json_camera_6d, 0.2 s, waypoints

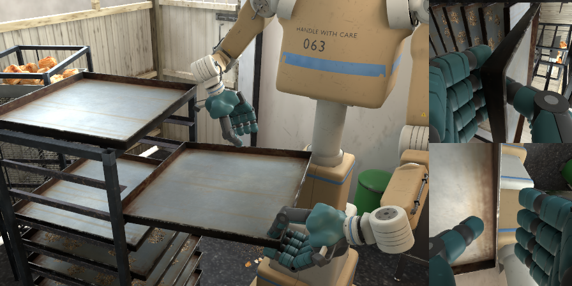R 90 -30 1350, 45 78 43, 32 -59 74, 44, tips 0 -37 180, 43 33 183, 14 33 183, -14 33 183, -43 33 183. L 149 218 934, -78 17 61, -37 -90 -23, 0, tips 0 1 175, 43 -21 183, 14 -21 183, -14 -21 183, -43 -21 183. Camera 1594, 0 -90 -44
{"right": {"position": [0.090, -0.030, 1.350], "rotation": [-0.831, 0.201, 0.518, 0.319, -0.590, 0.742], "gripper": 0.044, "thumb": [0.000, -0.037, 0.180], "index": [0.043, 0.033, 0.183], "middle": [0.014, 0.033, 0.183], "ring": [-0.014, 0.033, 0.183], "little": [-0.043, 0.033, 0.183]}, "left": {"position": [0.149, 0.218, 0.934], "rotation": [-0.508, 0.401, -0.762, -0.373, -0.900, -0.225], "gripper": 0.000, "thumb": [0.000, 0.001, 0.175], "index": [0.043, -0.021, 0.183], "middle": [0.014, -0.021, 0.183], "ring": [-0.014, -0.021, 0.183], "little": [-0.043, -0.021, 0.183]}}

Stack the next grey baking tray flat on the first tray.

{"right": {"position": [0.092, -0.029, 1.352], "rotation": [-0.831, 0.202, 0.518, 0.319, -0.589, 0.742], "gripper": 0.044, "thumb": [0.000, -0.036, 0.180], "index": [0.043, 0.033, 0.183], "middle": [0.014, 0.034, 0.183], "ring": [-0.014, 0.034, 0.183], "little": [-0.043, 0.033, 0.183]}, "left": {"position": [0.149, 0.216, 0.933], "rotation": [-0.505, 0.399, -0.766, -0.375, -0.900, -0.222], "gripper": 0.000, "thumb": [0.000, -0.007, 0.170], "index": [0.043, -0.013, 0.179], "middle": [0.014, -0.013, 0.179], "ring": [-0.014, -0.013, 0.179], "little": [-0.043, -0.013, 0.179]}}
